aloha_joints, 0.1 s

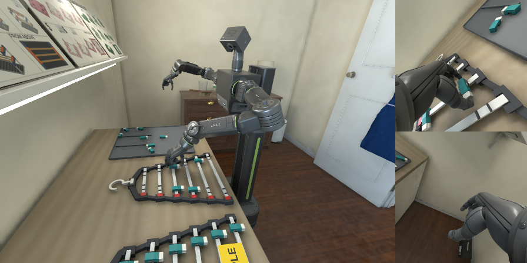R joints 144 93 -128 124 70 -79 47, 441 -402 223, 0 0 -100, 96 -26 0, 36, tips 13 6 105, 12 72 106, 5 36 62, -8 34 56, -18 33 50. L joints 95 83 -120 121 41 -44 63, 453 351 27, 0 1 -100, -100 -3 0, 36, tips 13 -6 104, 12 -72 105, 5 -37 62, -9 -34 55, -18 -33 50. Torso joints 690. Base. Camera 500 1042 523, -19 -89 -42, -98 20 4
[1.653, 1.453, -2.102, 2.115, 0.711, -0.776, 1.091, 0.45, 0.013, -0.006, 0.104, 0.012, -0.072, 0.105, 0.005, -0.037, 0.062, -0.009, -0.034, 0.055, -0.018, -0.033, 0.050, 2.512, 1.619, -2.241, 2.163, 1.217, -1.371, 0.829, 0.44, 0.013, 0.006, 0.105, 0.012, 0.072, 0.106, 0.005, 0.036, 0.062, -0.008, 0.034, 0.056, -0.018, 0.033, 0.050, 0.690, 0.000, 0.000, 0.000]

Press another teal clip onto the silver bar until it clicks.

[1.670, 1.478, -2.081, 2.143, 0.708, -0.794, 1.081, 0.45, 0.013, -0.006, 0.104, 0.013, -0.072, 0.105, 0.005, -0.037, 0.061, -0.009, -0.034, 0.055, -0.018, -0.033, 0.050, 2.512, 1.619, -2.241, 2.163, 1.217, -1.371, 0.829, 0.45, 0.013, 0.006, 0.105, 0.012, 0.072, 0.106, 0.005, 0.036, 0.062, -0.008, 0.034, 0.056, -0.018, 0.033, 0.049, 0.690, 0.000, 0.000, 0.000]
